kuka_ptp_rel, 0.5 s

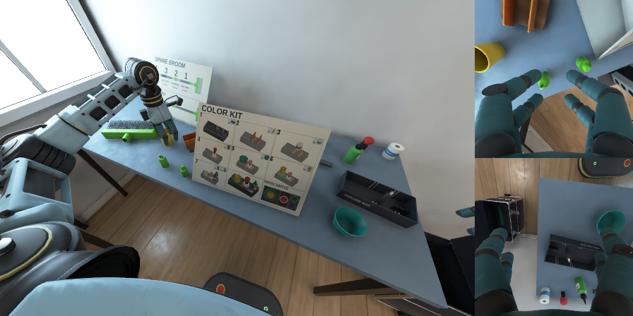R joints 18 107 -5 110 -70 96 108, 370 -433 1035, 0 0 -100, 0 100 0, 112, tips 19 -66 131, 19 66 131, -19 66 131, -19 -66 131. L joints 66 67 -51 90 -99 107 -104, 481 410 953, -1 -1 -100, -54 -84 2, 30, tips 19 23 131, 19 -23 131, -19 -23 131, -19 22 131. Torso joints 641. Base. Head 18 48. Camera 128 24 1339, 63 21 -74, 31 -95 0

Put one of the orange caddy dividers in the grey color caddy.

R: PTP_REL {A1 0.47, A2 0.05, A3 -0.34, A4 0.17, A5 0.05, A6 0.03, A7 0.05}
L: PTP_REL {A1 7.31, A2 -20.61, A3 -6.26, A4 -31.09, A5 -9.37, A6 -6.69, A7 -20.98}
L: GRIP(30.0)
